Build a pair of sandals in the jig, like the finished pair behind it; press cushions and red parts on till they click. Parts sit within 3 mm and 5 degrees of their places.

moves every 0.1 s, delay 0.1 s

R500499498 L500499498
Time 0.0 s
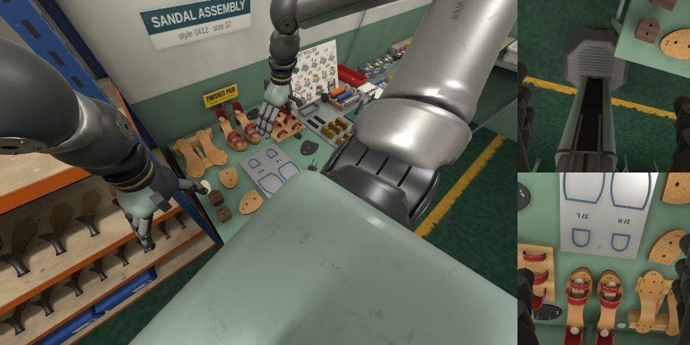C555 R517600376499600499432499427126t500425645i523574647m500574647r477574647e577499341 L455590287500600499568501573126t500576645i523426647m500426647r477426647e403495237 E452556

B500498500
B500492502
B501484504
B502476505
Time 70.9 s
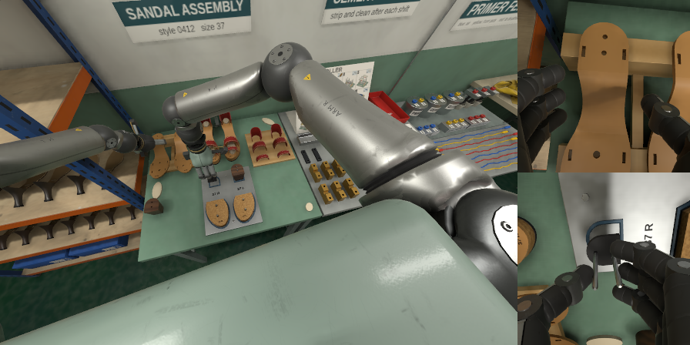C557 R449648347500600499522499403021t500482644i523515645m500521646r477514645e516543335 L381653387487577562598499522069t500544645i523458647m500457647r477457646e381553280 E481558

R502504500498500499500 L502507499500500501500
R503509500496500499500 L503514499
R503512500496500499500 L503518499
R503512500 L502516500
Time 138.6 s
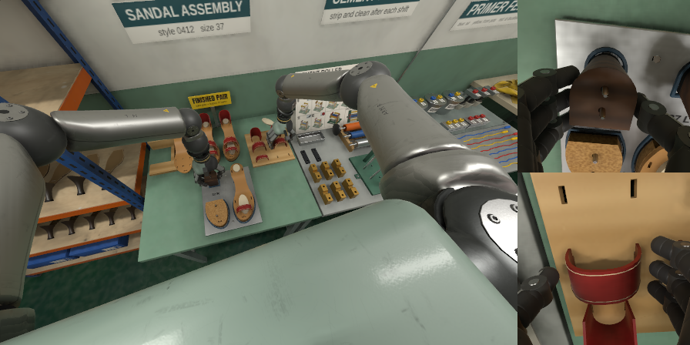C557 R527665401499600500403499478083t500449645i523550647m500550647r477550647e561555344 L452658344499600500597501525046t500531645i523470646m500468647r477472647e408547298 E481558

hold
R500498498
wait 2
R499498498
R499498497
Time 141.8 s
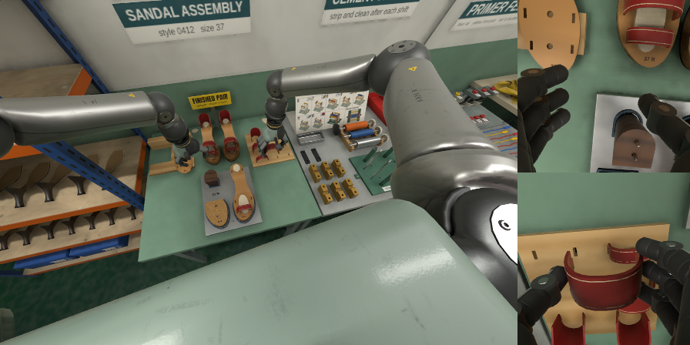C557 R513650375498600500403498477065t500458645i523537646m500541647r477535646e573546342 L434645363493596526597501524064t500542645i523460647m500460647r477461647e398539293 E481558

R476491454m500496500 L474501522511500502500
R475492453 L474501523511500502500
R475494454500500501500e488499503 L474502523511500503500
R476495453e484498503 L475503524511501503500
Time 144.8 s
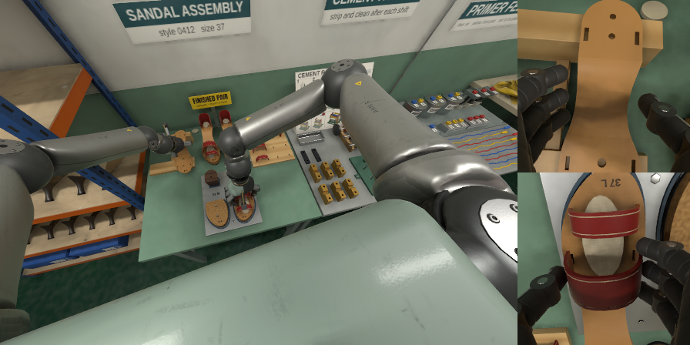C557 R485656322498600502403498476066t500458645i523537646m500541647r477536646e549554344 L407662393486577562597500522064t500542645i523460647m500460647r477461647e396558291 E481558

R501503499
R500503499
R500503499
hold
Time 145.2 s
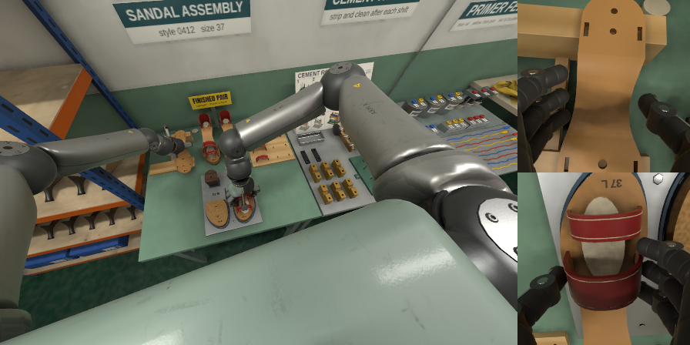C557 R485658322497600502403498476066t500458645i523537646m500541647r477536646e549556344 L406664393486577562597500522064t500542645i523460647m500460647r477461647e396560291 E481558

hold
hold
R501499499t500501500m500498500 L501499499t500496500i500503500m500503500r500504500
Rt500500499m500499500 L501500499t500493500i500507500m500507500r500505500
Rt500499500m500501500 Li500505500m500505500
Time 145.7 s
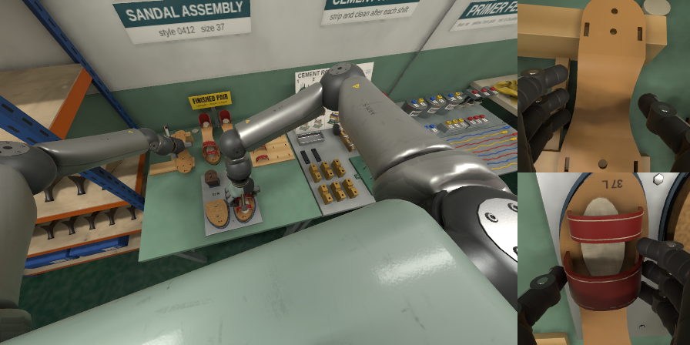C557 R485658322497600502403498476066t500458645i523537646m500541647r477536646e549556344 L406664393486577562597500522063t500541645i523461647m500460647r477461647e396560291 E481558

Rt500499500i500501500m500501500r500501500 Lt500495500i500505500m500505500r500505500
Rt500498500i500502500m500501500r500502500 Lt500495500i500505500m500506500r500505500
R501497499i500503500m500502500r500503500 Lt500499500i500501500m500501500r500501500
R501489499t500495500i500507500m500505500r500507500 Lt500493498i500502499m500503499r500503499
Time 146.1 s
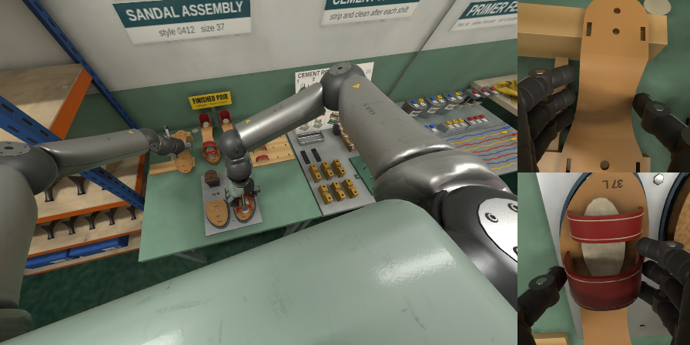C557 R485658322497600502403498476068t500457645i523537646m500543647r477536646e549556344 L406664393486577562597500522051t500535645i523467647m500467647r477465647e396560291 E481558

R500481499t500495500i500512500m500506500r500513500 Lt500487497i500504499m500504498r500507498
R499476499i500508500m500504499r500509500 L500497499t500483496i500507499m500507498r500509498
R497476498i500504500m500501499e496477501 L500496499r500510498
R487484496499500500500m500499500r500501500e484478499 Lt500484496i500508499m500509499r500512498
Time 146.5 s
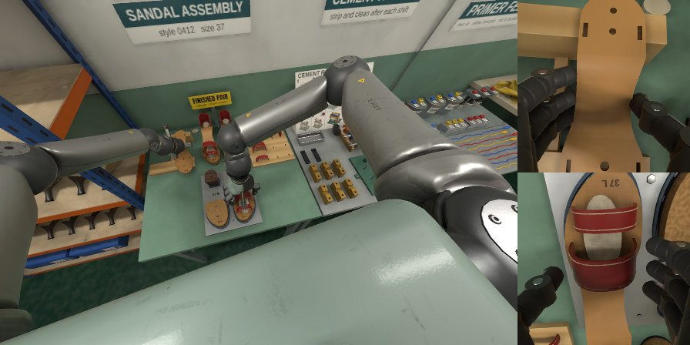C557 R485651322497600502403498476077t500452645i523547647m500548647r477546646e550552344 L406664393486577562597500522046t500532644i523469646m500469646r477466646e396560291 E481558

R477493494e475490497
R475499493498500500500e476499497
R478500493
R488503496 L501498499
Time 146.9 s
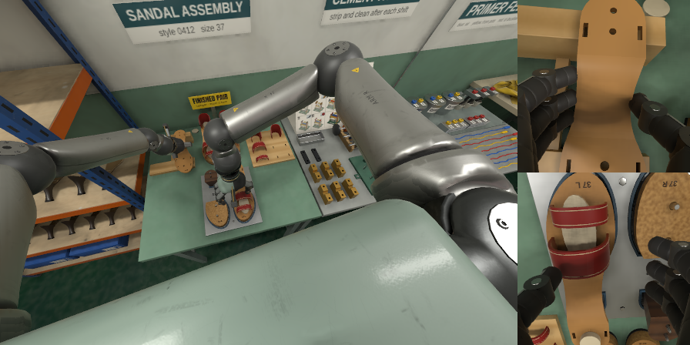C557 R477647320497600500403498476077t500452645i523547647m500547647r477547646e541546343 L406663393486577562597500522045t500532644i523470646m500469646r477466646e396559291 E481558

R498507497
R502509499
R502513499 L501497499
R502517499 L501493499
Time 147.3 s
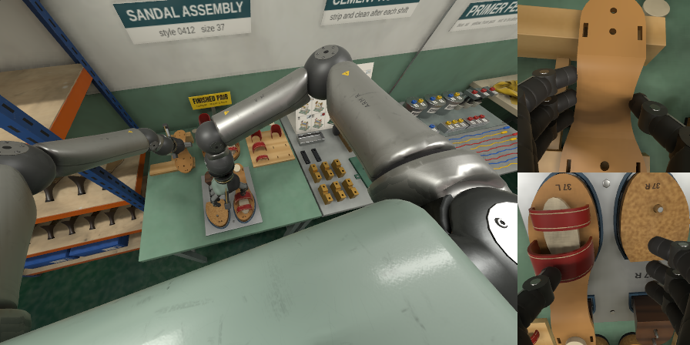C557 R473649320498600500403498476078t500451644i523547647m500547647r477547646e537547343 L406663393486577562597500522045t500532644i523470646m500469646r477466646e396559291 E481558

R502521499t500501501 L501488499
R503521499 L503485497
R504519500t500503503 L507484495
R505511500t500504503 L511482491
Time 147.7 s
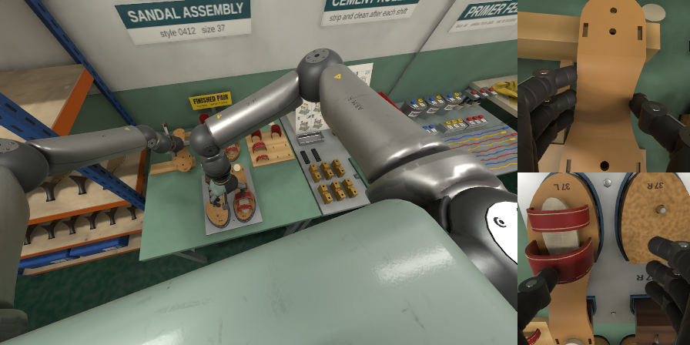C557 R473651321503600502403503476080t500448643i523547647m500547647r477547646e533548343 L407659393486577562597500522045t500532644i523470646m500469646r477466646e395557292 E481558

R505504500t500505503 L514482486
R505497500t500505503 L516482482
R504492501 L518484479
R507488507t500503502 L519486476
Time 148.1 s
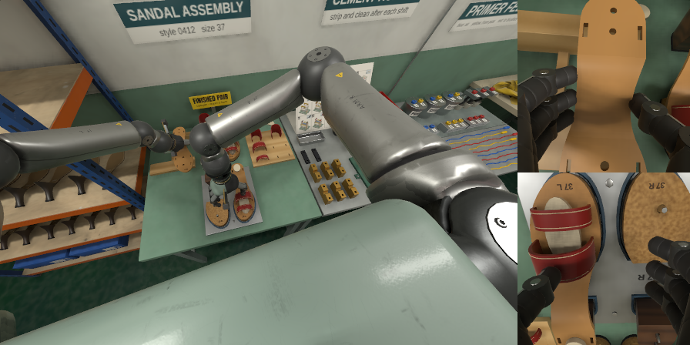C557 R474649320502600501403502476077t500452645i523547647m500547647r477547646e535548342 L412652386486577562597500522045t500532644i523470646m500469646r477466646e390550288 E481558

R511486516500500503500t500500499 L520487475
R518489529501501502500t500498499 L520489474
R523492540502501501500e532488504 L520492475
R526495545502500501500t500498499 L521494475
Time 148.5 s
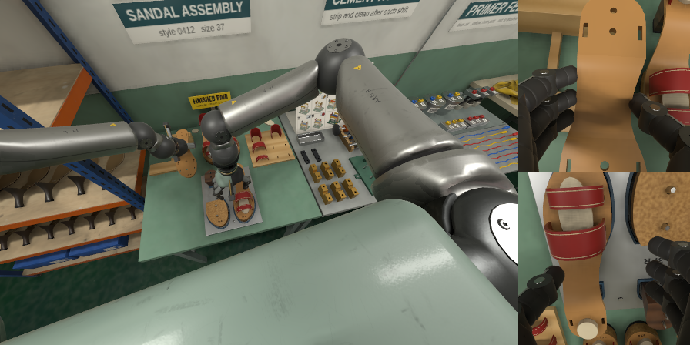C557 R478645327498600501403498476076t500453646i523547647m500547647r477547646e545545344 L420646376486577562597500522045t500532644i523470646m500469646r477466646e387545285 E481558

R526496546502500501500 L522494475
R527498546503500501500 L521494474
R526499545503500500500 L520495474
R526500545503500500500 L520496474
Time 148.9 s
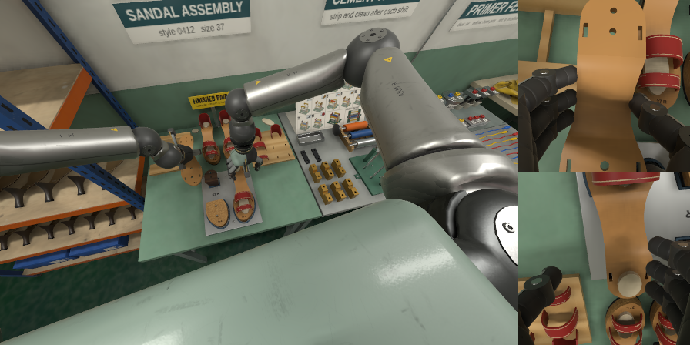C557 R488643347496600504403497476077t500451645i523547647m500547647r477547646e558541344 L428644364486577562597500522045t500532644i523470646m500469646r477466646e385544284 E481558

R525500545 L520497474
R526501545503500501500 L520498474500500500500
R526502545 L521498475e508502508
R526502545503501500500 L521499474e511501510
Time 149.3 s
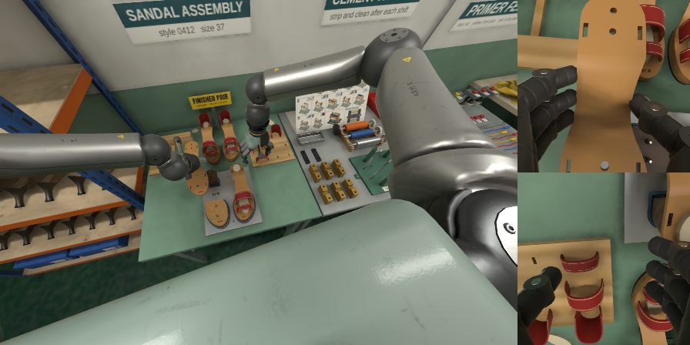C557 R499644367495600507403497476077t500451645i523547647m500547647r477547646e567541343 L436643353486577562597500522045t500532644i523470646m500469646r477466646e387544285 E481558

R526502546503501500500 L521500474
R526503546503500501500 L520502474
R526504545503500501500 L519502474
R525505544 L519504474
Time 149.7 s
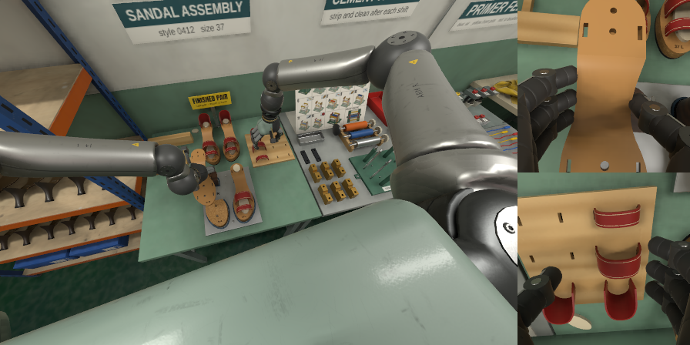C557 R510645387494599510403497476077t500451645i523547647m500547647r477547646e571542343 L445643343486577562597500522045t500532644i523470646m500469646r477466646e392545289 E481558

R525506544503500500500 L519505475
R524508543503500500500 L516507479
R522509539503500500500 L511508484
R516510530 L508509487
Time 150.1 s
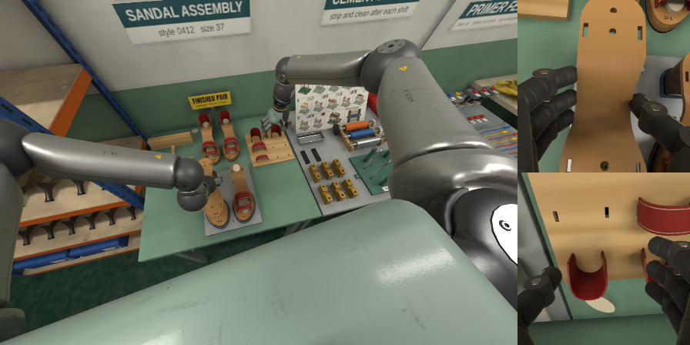C557 R521648407494599514403497477077t500451645i523547647m500547647r477547646e568546343 L452645333486577562597500522045t500532644i523470646m500469646r477466646e399549294 E481558

R510509519502500500500 L506508490
R505506509 L504505494
hold
hold
